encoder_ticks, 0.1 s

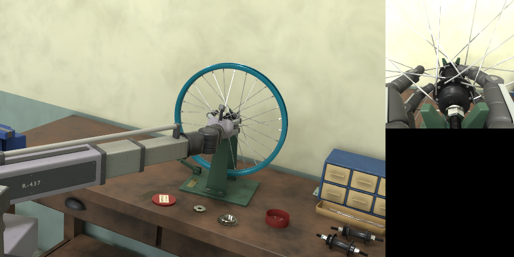R joints 44 109 146 91 -31 -1, 817 -567 271, 97 -22 1, -22 -97 0, 55, tips 18 -51 146, 18 19 145, -18 18 145, -18 -37 146. Torso joints 817. Camera -943 -600 831, 94 9 -33, 12 -99 10
2551,109,146,3089,1693,2035,55,18,-51,146,18,19,145,-18,18,145,-18,-37,146,817

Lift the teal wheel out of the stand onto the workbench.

2553,109,146,3085,1692,2037,38,18,-42,146,18,13,143,-18,11,142,-18,-29,145,818
